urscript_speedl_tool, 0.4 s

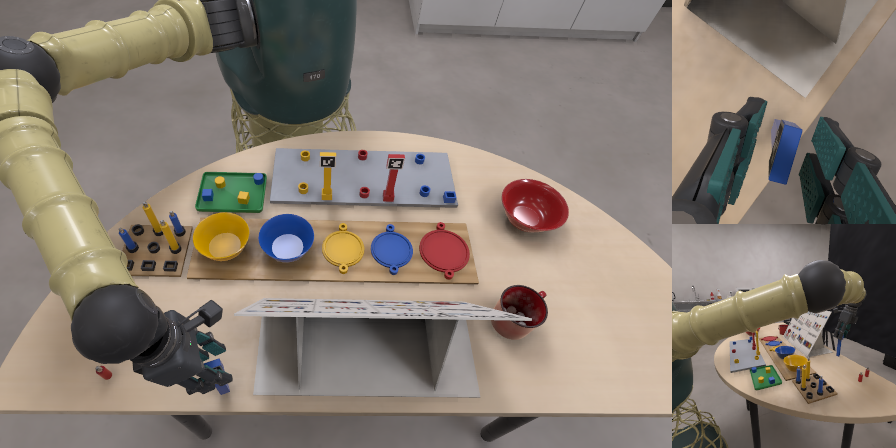R -175 689 213, 24 97 9, 35 0 -94, 38. Camera 827, 3 81 58, 100 -4 0

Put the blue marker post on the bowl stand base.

speedl(in_tool([0.000, 0.002, 0.002, 0.00, 0.00, 0.00]), a=5)
rq_move(255)
